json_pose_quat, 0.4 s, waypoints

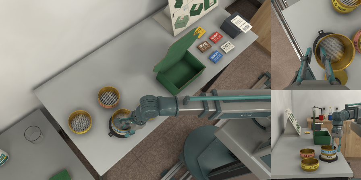R 420 514 70, 11 31 -95, 92 -39 -2, 27. Camera 230 783 1135, 26 -36 -89, -67 -74 10
{"arm": {"position": [0.420, 0.514, 0.070], "rotation": [0.102, -0.823, -0.544, -0.131], "gripper": 0.027}}

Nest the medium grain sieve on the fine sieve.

{"arm": {"position": [0.434, 0.521, 0.101], "rotation": [0.103, -0.824, -0.542, -0.132]}}
